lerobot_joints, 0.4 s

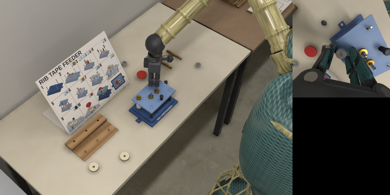R joints 132 29 43 113 -62 -59 38, 670 -106 118, 0 0 -100, -39 92 0, 36. Torso joints 570. Base. Camera 154 985 1486, 28 -56 -78, -89 -46 0
{"j1.pos": 131.5, "j2.pos": 29.2, "j3.pos": 43.4, "j4.pos": 113.1, "j5.pos": -61.5, "j6.pos": -58.5, "j7.pos": 37.9, "grip.pos": 32, "t1.pos": 569.7, "forward.pos": 0.0, "left.pos": 0.0, "turn_left.pos": 0.0}

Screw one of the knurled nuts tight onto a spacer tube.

{"j1.pos": 129.5, "j2.pos": 30.8, "j3.pos": 46.0, "j4.pos": 113.1, "j5.pos": -63.8, "j6.pos": -60.7, "j7.pos": 20.5, "grip.pos": 32, "t1.pos": 570.8, "forward.pos": 0.0, "left.pos": 0.1, "turn_left.pos": 0.0}
